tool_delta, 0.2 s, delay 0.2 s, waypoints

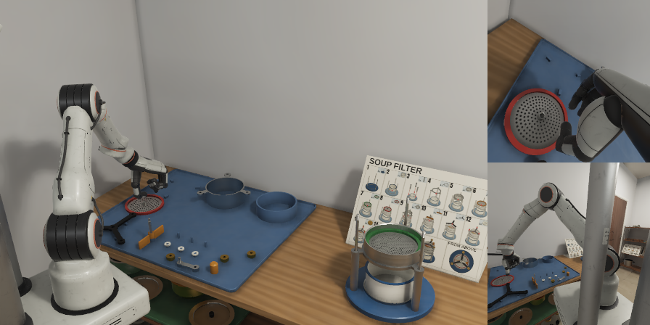R -390 974 1814, 0 100 -1, 71 0 71, 16, tips 25 40 155, 24 94 157, 9 62 106, -14 57 94, -30 55 84. Base. Camera 1036, -2 42 91, 100 4 0

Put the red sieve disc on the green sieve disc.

R531498514500501499499t500500500i500500500m500500500r500500500l500500500 B500500500
